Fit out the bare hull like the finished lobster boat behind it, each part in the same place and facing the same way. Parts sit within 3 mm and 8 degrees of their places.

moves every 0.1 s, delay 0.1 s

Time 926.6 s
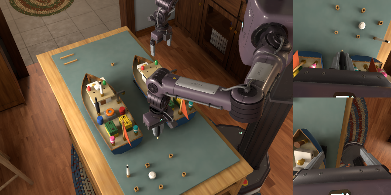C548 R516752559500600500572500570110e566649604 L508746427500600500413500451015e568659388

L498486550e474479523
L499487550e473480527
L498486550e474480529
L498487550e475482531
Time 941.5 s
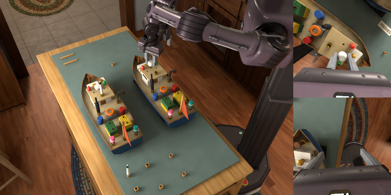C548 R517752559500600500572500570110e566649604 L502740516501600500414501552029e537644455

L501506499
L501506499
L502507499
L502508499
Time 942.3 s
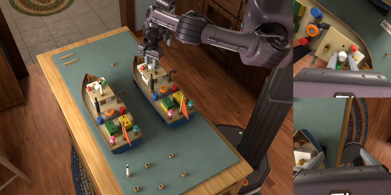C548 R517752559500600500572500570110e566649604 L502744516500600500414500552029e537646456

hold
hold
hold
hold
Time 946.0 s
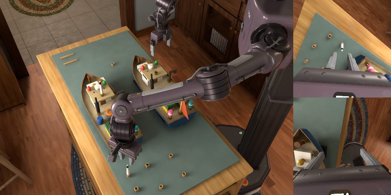C548 R516752559500600500572500570110e566649604 L478751391500600500414500552032e549661406

hold
hold
hold
hold
hold
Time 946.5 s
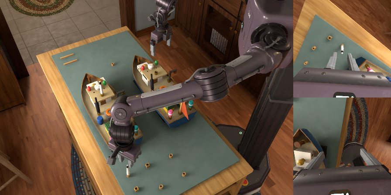C548 R517752559500600500572500570110e566649604 L477752390500600500415500552032e548661406

L503499503
hold
hold
hold
L502509502
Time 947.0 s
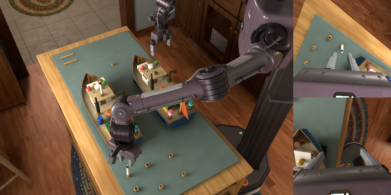C548 R517752559500600500572500570110e566649604 L478752391500600500414500552032e549661406

L502519502
L502530501
L502537501
L502536502
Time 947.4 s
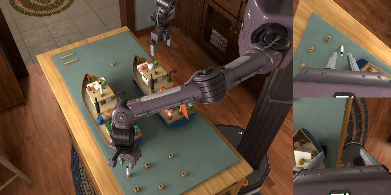C548 R517752559500600500572500570110e566649604 L478762391500600500414500552032e547668408

L502531502
L502523501
L502515501
L502507501
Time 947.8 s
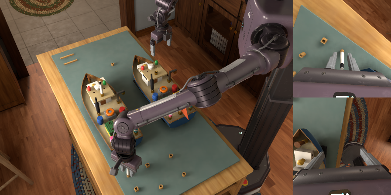C548 R516752559500600500572500570110e566649604 L478774391500600500414500552032e545675412

hold
hold
L503499501500500500475
hold
L502499501
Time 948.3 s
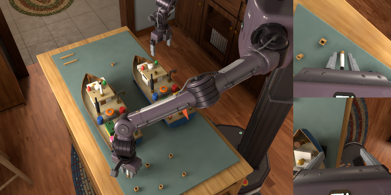C548 R517752559500600500572500570110e566649604 L478775391500600500414500552032e545676412

hold
hold
hold
L503499501
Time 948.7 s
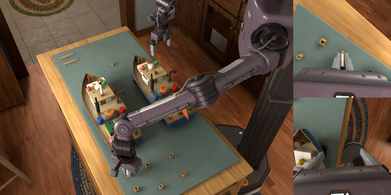C548 R516752559500600500572500570110e566649604 L478775391500600500414500552011e545676412

L503493501500500500496
L502485501
L503476503
L504469506
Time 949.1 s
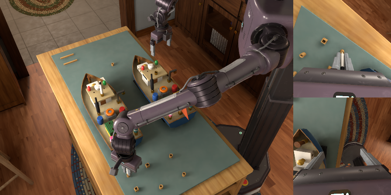C548 R516752559500600500572500570110e566649604 L477769391500600500415500552011e546671410

L507463514
L508460523
L510458529
L510458532
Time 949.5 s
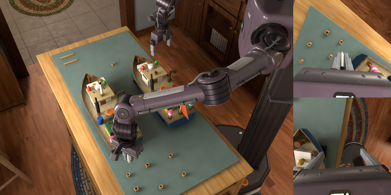C548 R517752559500600500572500570110e566649604 L480752400500600500415500552011e552660402

L511461533
L511466536
L512474541e502484502
L513482545e498482507
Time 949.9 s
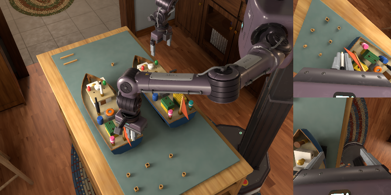C548 R517752559500600500572500570110e566649604 L484737415500600500414500552011e555653400

L515487548e496485509
L515490551e494485512
L515491551e492485515
L515490551e491489515
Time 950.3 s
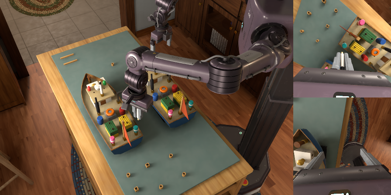C548 R516752559500600500572500570110e566649604 L490732437500600500414500552011e554646403

L515490551e490488518
L515491551e489484523
L515491551e488487525
L515490551e488487527
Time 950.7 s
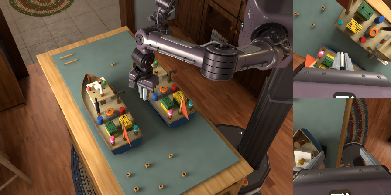C548 R517752559500600500572500570110e566649604 L496727459500600500414500552011e550641411

L515491551e489485530
L515491550e489487532
L515491550e489491533
L515493550e491488536
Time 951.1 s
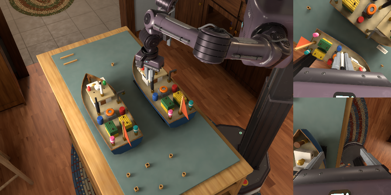C548 R517752559500600500572500570110e566649604 L502723482500600500414500552011e546635424

L514501546e492491536
L512509540e491500532
L510516533
L508519525
